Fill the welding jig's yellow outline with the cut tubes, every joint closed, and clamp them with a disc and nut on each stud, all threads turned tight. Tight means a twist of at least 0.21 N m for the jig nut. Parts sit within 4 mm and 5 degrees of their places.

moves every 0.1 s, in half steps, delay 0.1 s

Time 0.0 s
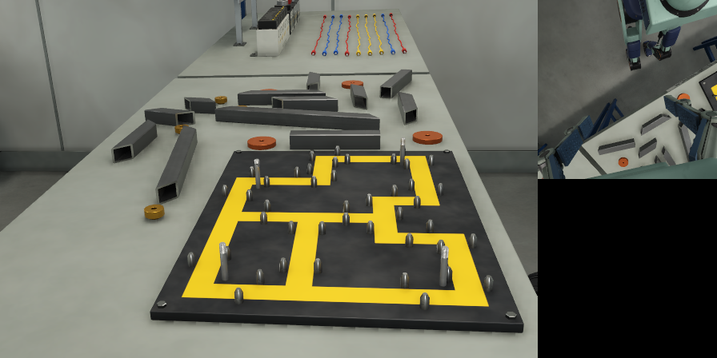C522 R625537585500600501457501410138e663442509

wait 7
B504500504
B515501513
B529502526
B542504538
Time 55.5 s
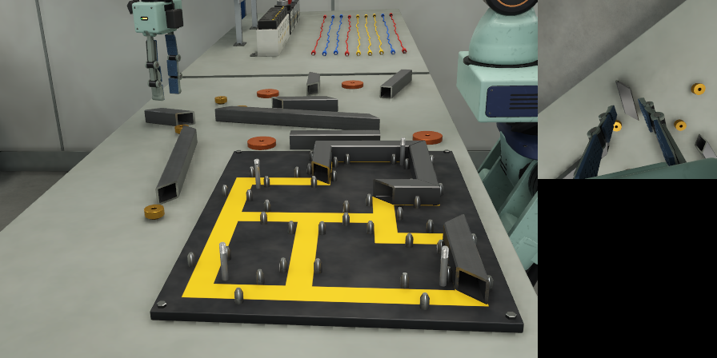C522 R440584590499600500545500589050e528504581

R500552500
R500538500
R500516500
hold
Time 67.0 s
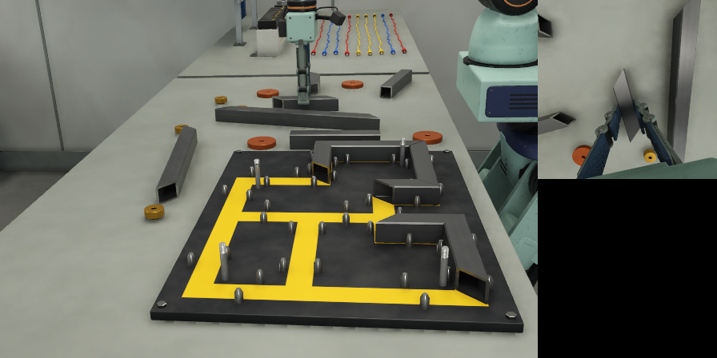C522 R516587605500600501487501401030e568453569

R491412451
R486428418
R484454392
R483478377e526492462
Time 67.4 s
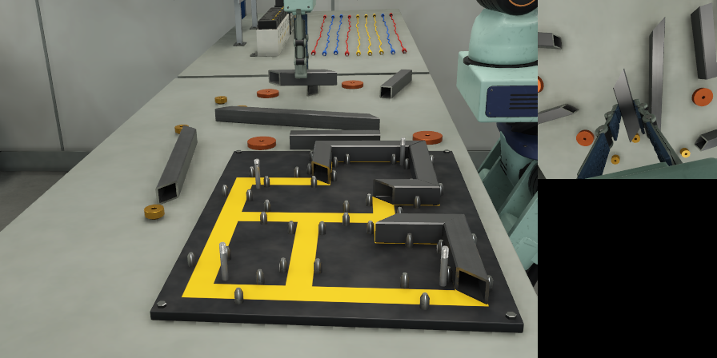C522 R514572592499600501487501401030e580448563

R483492377e510500462
R483498377498498501500
R482498375
R482498375
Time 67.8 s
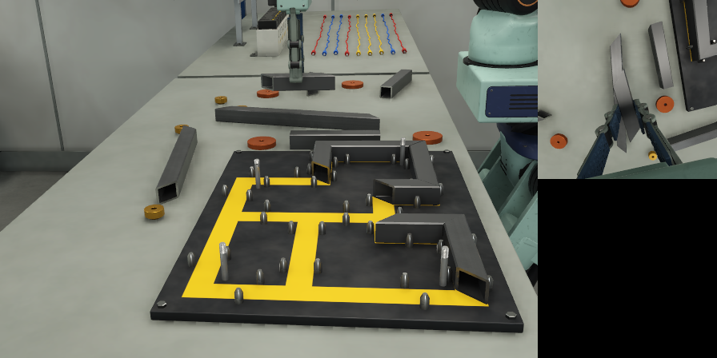C522 R510570564499600501488501401030e581448554

R481498377
R482498379
R484498387
R488498414
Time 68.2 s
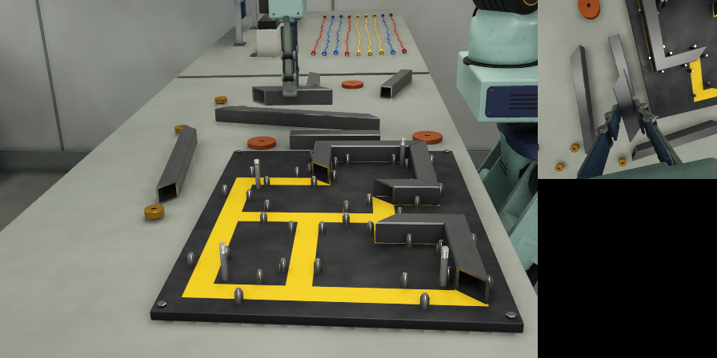C522 R506570537499600501488501401030e579451546

R493498441
R496498470
hold
hold
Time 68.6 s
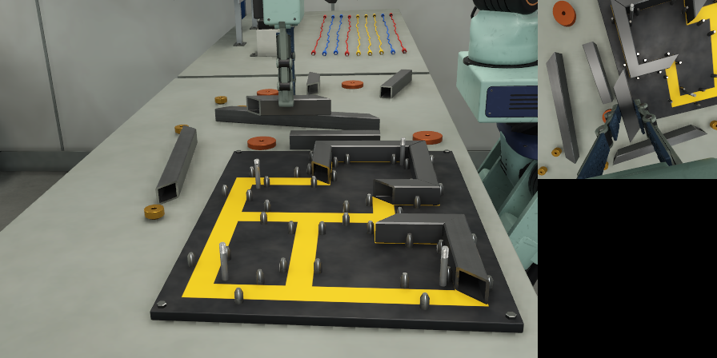C522 R504570526499600500488500401030e577452543

hold
hold
hold
B500502500
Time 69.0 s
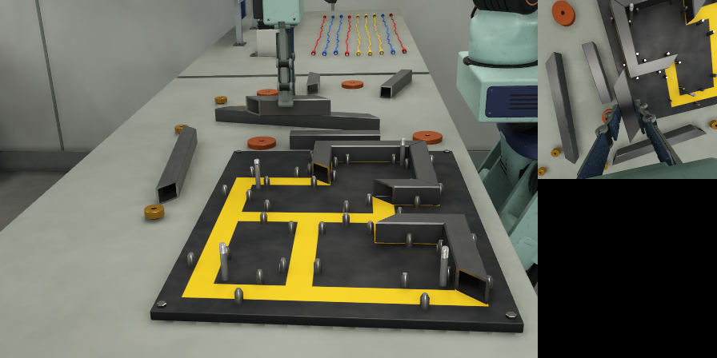C522 R504570526499600500488500401030e578452543

B500506500
B500513500
B500520500
B500525501
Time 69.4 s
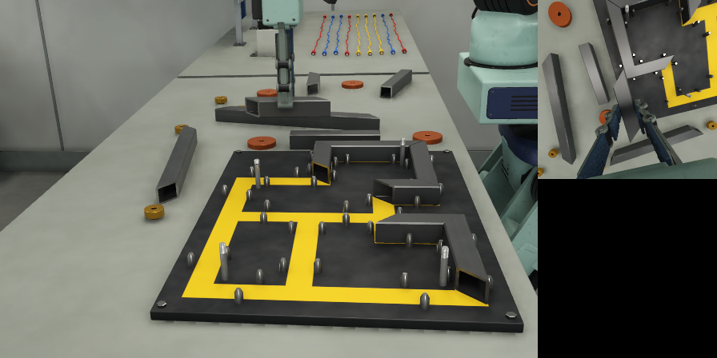C522 R504570521499600500488500401030e577452538

B500529501
B500532500
B500534500
B500533501
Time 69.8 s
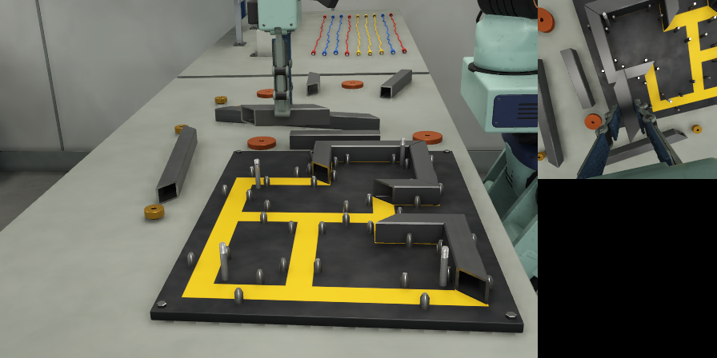C522 R502570507499600500488500401030e575452524

B500532501
B500529500
B500525500
B500520500
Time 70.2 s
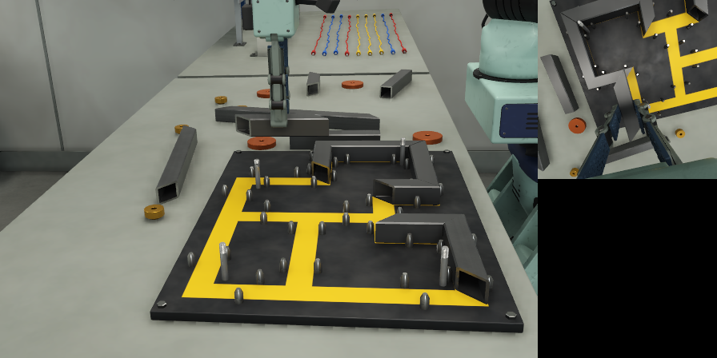C522 R500570494499600500488500401030e574452511

B500513500
B500506500
hold
hold
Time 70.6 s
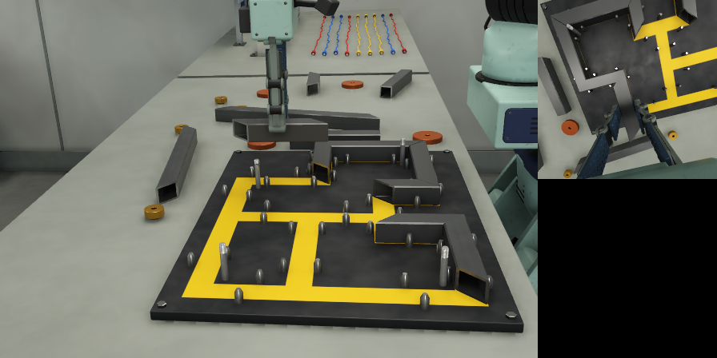C522 R500570491499600500488500401030e573452507

hold
hold
R500502500
R498518501
R497534504
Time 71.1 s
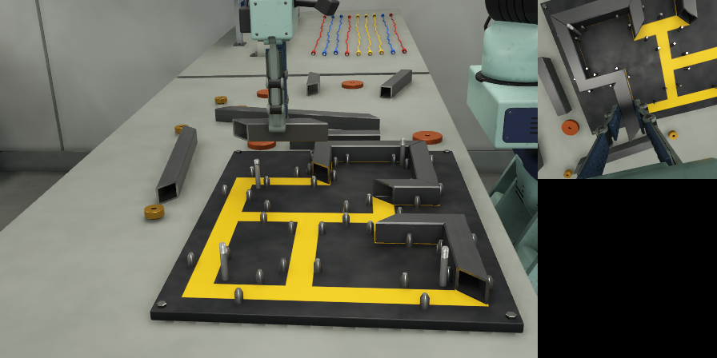C522 R500571491499600500488500401030e572453507

R497538504
R498534501
R499528498
R502526499
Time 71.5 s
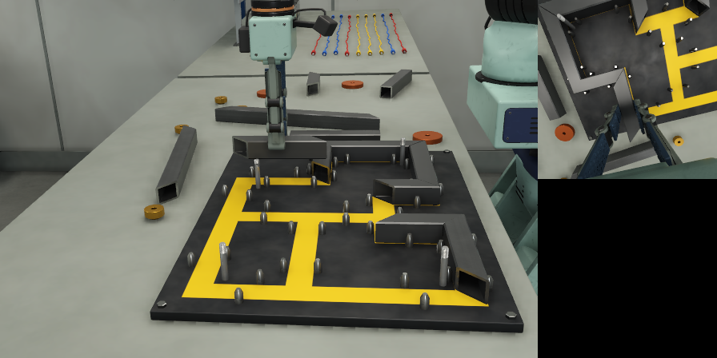C522 R499579491499600500488500401030e568455505

R504524500
R507522501
R504522500
R500520500
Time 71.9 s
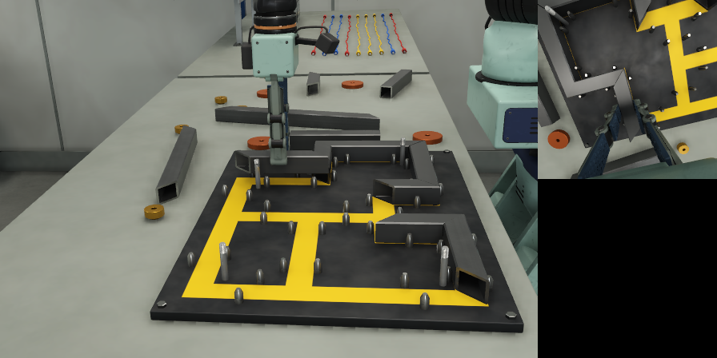C522 R500585491499600500488500401030e566457504

R500514500
R502508499
R502504499
hold
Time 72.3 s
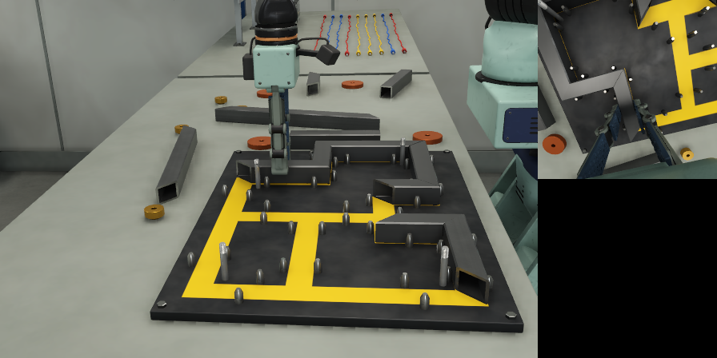C522 R500588491499600500488500401030e565458503

hold
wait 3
R501498502
hold
hold
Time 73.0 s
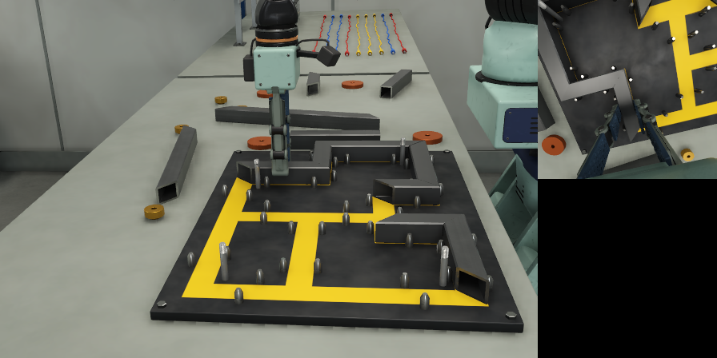C522 R501588491499600500488500401030e565458503

R500500500500500500510
R500500500500500500508
hold
hold
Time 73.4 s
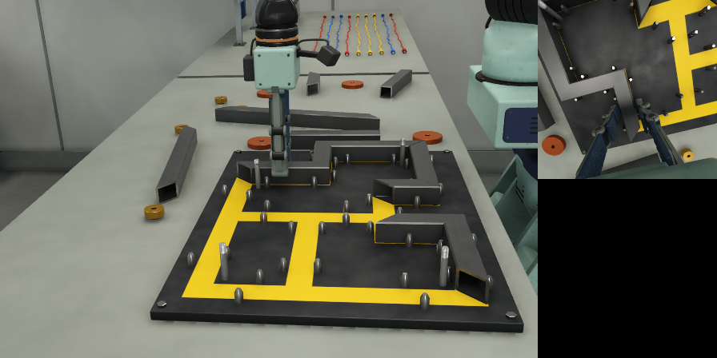C522 R500588491499600500488500401038e565458503

R500496500
R500472500
R502446508500502500500
R506436544500512500500
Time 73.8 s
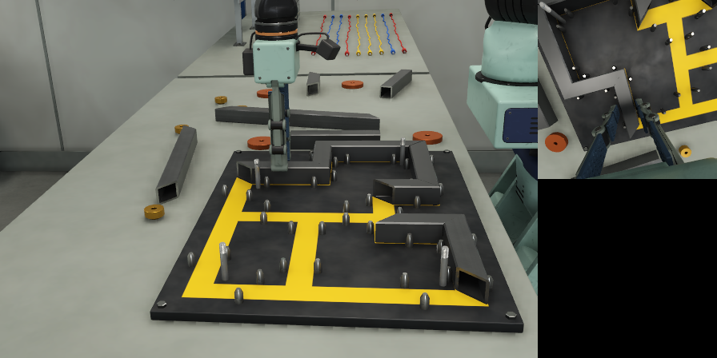C522 R501582492499600500487500401038e568455505

R512446586499524498500
R516470617499532498500
R520490629502536499512
R521500635502538499500
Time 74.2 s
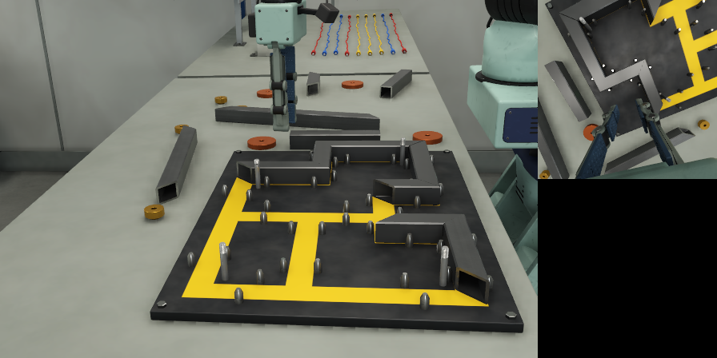C522 R504574515499600500465499406038e574450515

R520500633499536498500
R519500636502536499500e496498529
R519500636502536499500e493500526
R521502635502536499500e486504530
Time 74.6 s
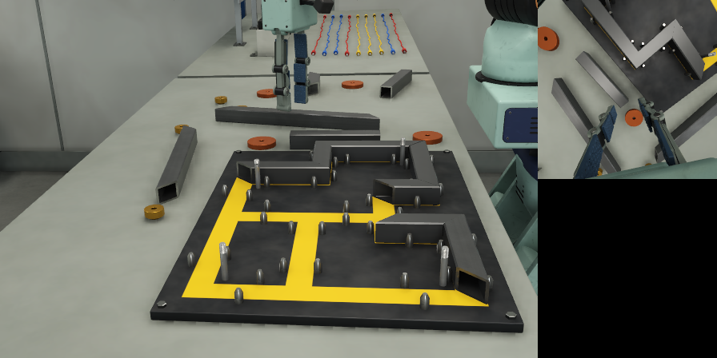C522 R508574545499600500441499419050e574449523

R521502637502538499500e478506531
R521500635502538499500
R519500631502536499500
R519502636502536499500
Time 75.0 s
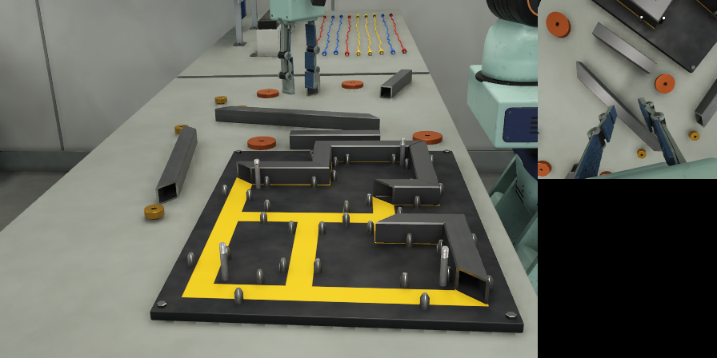C522 R513575574500600500421500439050e568451531

R520500638502536499500
R520500633503536501500
R520500633503536501500
R520500633502536499500
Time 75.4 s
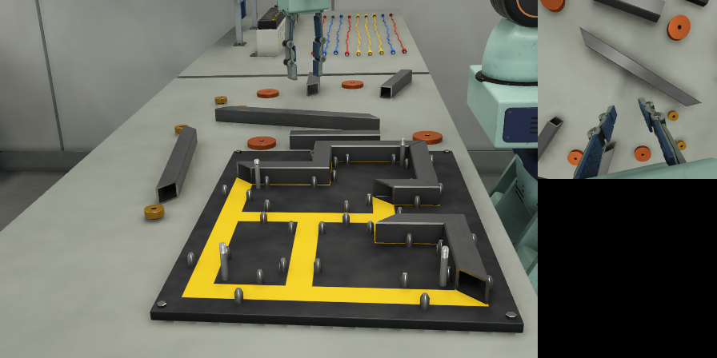C522 R518575605500600500407500464050e559457543

R518500634502536499500
R520500633503536501500
R521502635503538501500e469556576
R520504633503536501500e473562580
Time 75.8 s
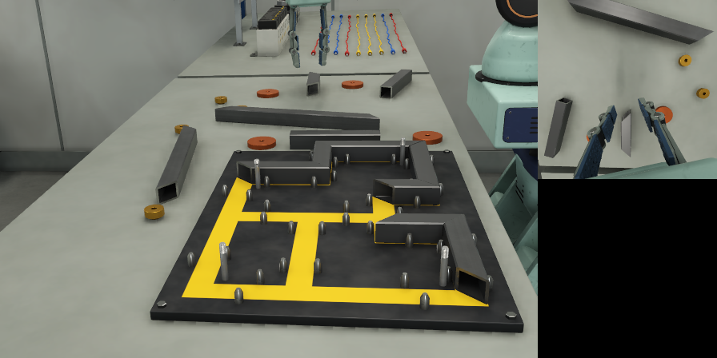C522 R522575634501600500400501491050e551468560

R516510622501532502500e483562582
R513520589501524502500
R508530552503514501500
R503522523503508501500
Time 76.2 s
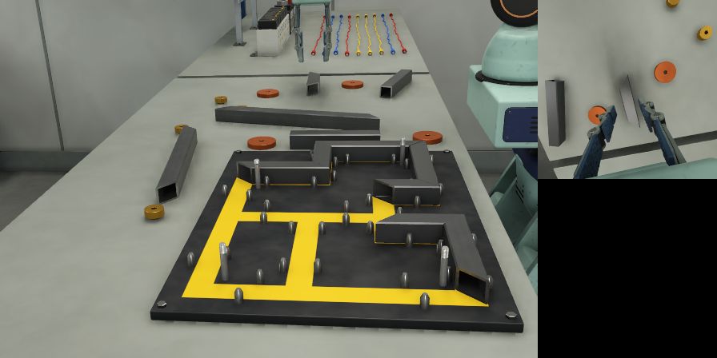C522 R525579655501600500400501510050e548480575

R500508504503502501500
hold
hold
R497522499
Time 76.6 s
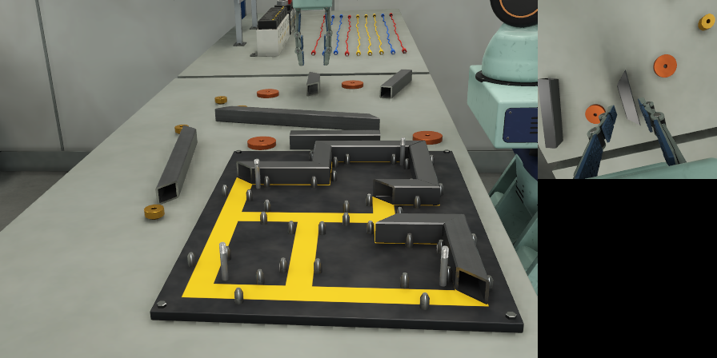C522 R525580655500600501401500511050e548480575

R496544500500498500500
R496552500
R500546500
R502526499
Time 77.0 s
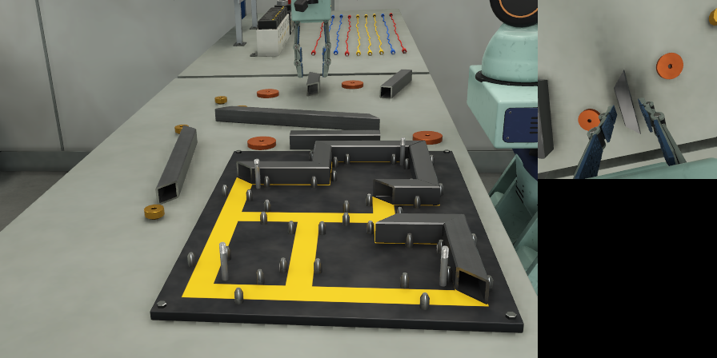C522 R525590655501600501401501510050e546485577

R500508500
hold
R500500500500500500460
R500500500500500500460
R500500500500500500460
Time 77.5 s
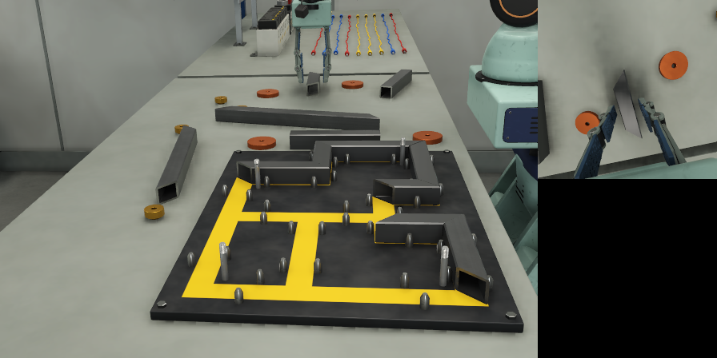C522 R525591655501600501400500510046e546485577

R500500500500500500460
hold
hold
hold
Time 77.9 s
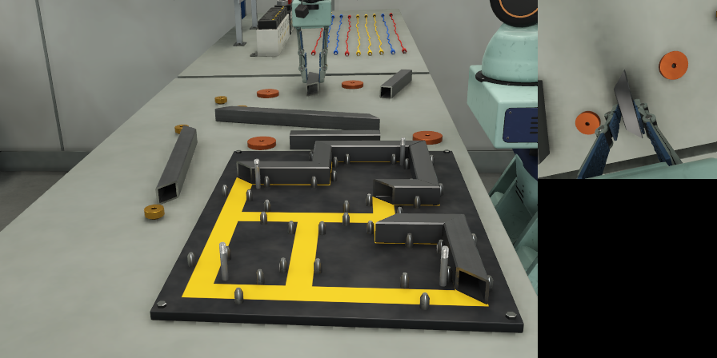C522 R525591655501600501400500510030e546485577

hold
R499472498
R497440495
R492412470
R486406440
